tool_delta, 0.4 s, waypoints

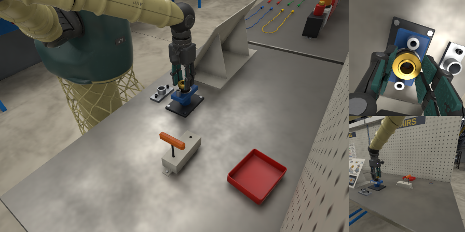R 7 481 724, 0 100 0, -81 0 59, 40. Base. Camera 1458, -4 67 74, 100 6 0

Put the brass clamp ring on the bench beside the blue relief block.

R580507509500500500460 B500500500
